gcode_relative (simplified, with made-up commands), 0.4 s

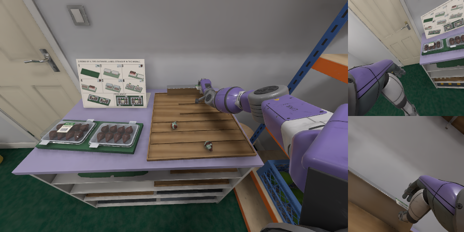R 671 -612 870, 65 -40 -65, 55 -33 76, 34, tips 15 22 124, 24 71 125, 6 71 125, -10 40 66. L 350 471 1112, 0 0 -100, -100 0 0, 96, tips 15 12 123, 21 -106 124, 4 -106 125, -13 -107 122. Base. Head -34 42. Camera 167 -47 1282, 61 -42 -68, -56 -83 0

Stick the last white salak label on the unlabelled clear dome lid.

T1 G91 G1 X0.0 Y0.0 Z0.0 A0.0 B0.0 C0.0 S23.4
T1 M100 (thumb) 0.2 6.2 0.0
T1 M100 (index) 0.0 -5.9 -0.5
T1 M100 (middle) 0.0 -5.8 -0.1
